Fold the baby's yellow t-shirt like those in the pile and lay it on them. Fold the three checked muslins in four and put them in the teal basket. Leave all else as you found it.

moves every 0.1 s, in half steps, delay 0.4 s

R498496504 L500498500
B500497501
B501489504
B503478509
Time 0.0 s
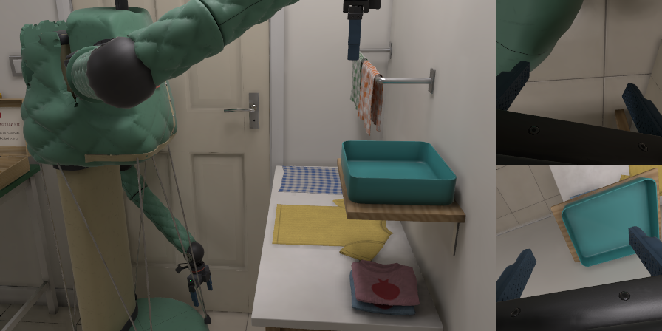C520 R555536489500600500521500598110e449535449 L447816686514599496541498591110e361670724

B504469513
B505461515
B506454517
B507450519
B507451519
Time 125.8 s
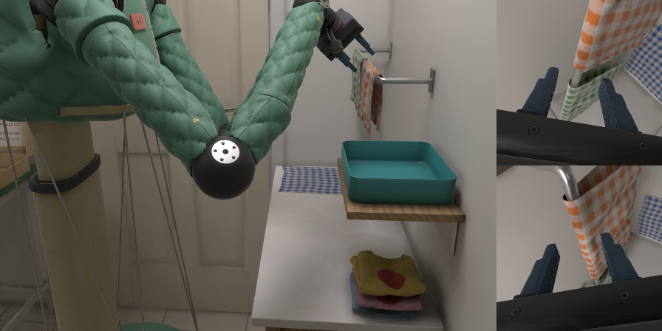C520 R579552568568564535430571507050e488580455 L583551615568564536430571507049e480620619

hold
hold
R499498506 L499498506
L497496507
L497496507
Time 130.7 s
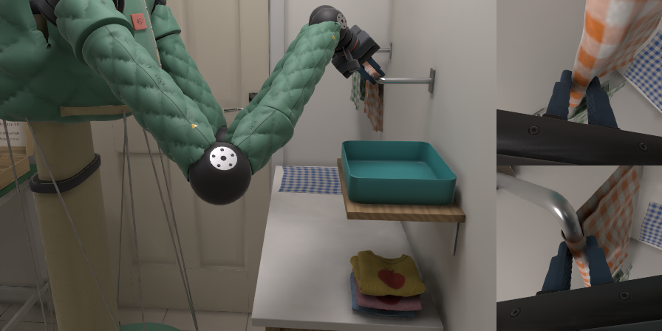C520 R588561567568564536430571508018e486583456 L593561614568564536430571507019e478622621

R490490504 L490492504
R490492504 L490492504
R490492504 L492492503
R490492504 L492492503
R490492504 L492494503
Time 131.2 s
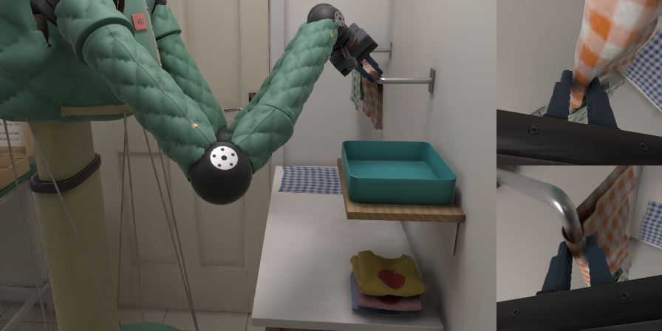C520 R587560567568564536430571508018e486583456 L591560614568564536430571507018e478622620

R490492504 L492494503
R495496503498500501497 L495496503500500500497
R498496504 L498496504
R498496504500500500497 L498496504
R495494503 L495494503
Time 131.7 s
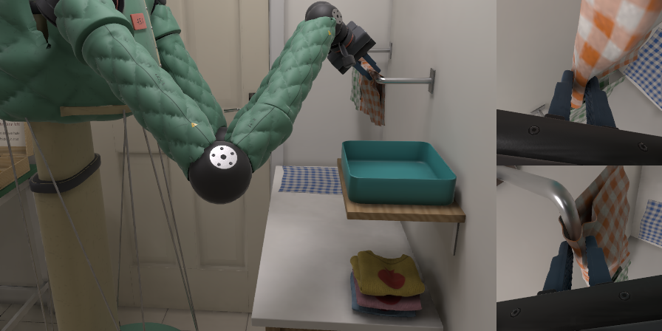C520 R585559567568564536430571508016e486582456 L590559614568564536430571507016e478622620

R495494503500500500497 L494494501500500500497
R493494504 L494492501
R495494503500500500497 L495494503500500500497
R495492503 L493494504
R495492503 L493492504498500501497
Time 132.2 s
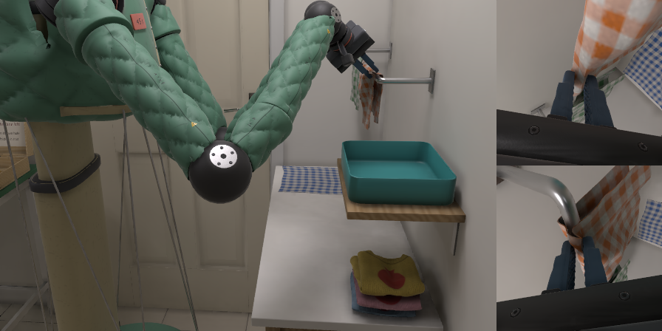C520 R585558567568564536430571507007e486582456 L589558615568564536430571507010e478622620

R493492504 L493492504
R490490504 L492490503499500498500
R490490504 L490490504
R489488505 L488488503e509496506
R488488503 L488488503500500500508e509496506
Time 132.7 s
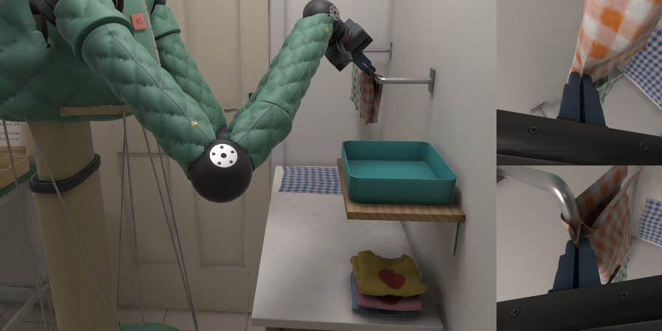C520 R584557568568564536429570507003e487582456 L588557615568564536429570507002e478621619

R489488505e500504504 L489488505
R490492504
R495494503
hold
hold
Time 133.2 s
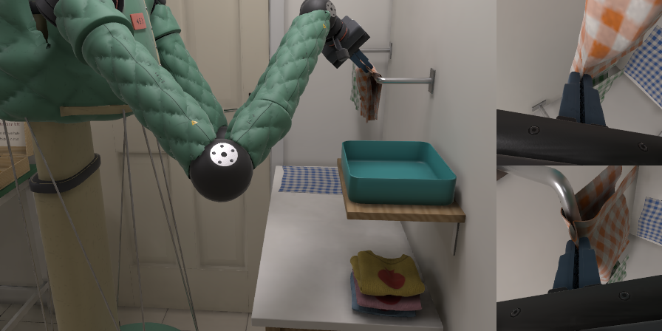C520 R581555568568564536429571507003e487581456 L586555615568564535430571507002e479621620

R498498504
hold
hold
hold
hold
